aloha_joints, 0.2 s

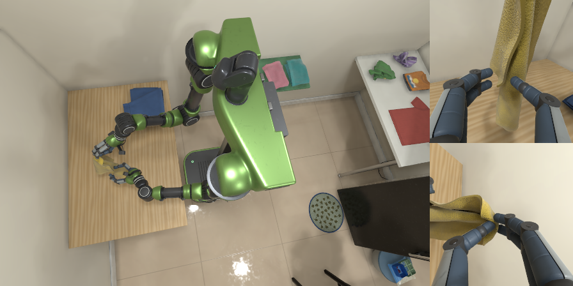R joints -16 6 121 5 -93 -7, 619 -33 439, 87 41 -27, 25 12 96, 0, tips 0 -19 142, 12 -4 144, -12 -3 145. L joints -8 -3 87 80 -56 7, 600 21 249, 89 -39 -24, -41 -91 -5, 30, tips 0 24 145, 12 -23 147, -12 -23 146. Torso joints 818. Base. Camera 205 300 1524, -13 -27 -95, -98 18 9
[-0.139, -0.056, 1.512, 1.388, -0.981, 0.124, 0.24, 0.000, 0.024, 0.145, 0.012, -0.023, 0.147, -0.012, -0.023, 0.146, -0.282, 0.112, 2.111, 0.090, -1.631, -0.128, 0.00, 0.000, -0.019, 0.142, 0.012, -0.004, 0.144, -0.012, -0.003, 0.145, 0.818, 0.000, 0.000, 0.000]

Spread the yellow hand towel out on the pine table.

[-0.128, -0.005, 1.459, 1.388, -0.994, 0.121, 0.24, 0.000, 0.024, 0.145, 0.012, -0.023, 0.147, -0.012, -0.023, 0.146, -0.282, 0.111, 2.112, 0.090, -1.630, -0.127, 0.00, 0.000, 0.006, 0.130, 0.012, -0.023, 0.132, -0.012, -0.022, 0.132, 0.818, 0.000, 0.000, 0.000]
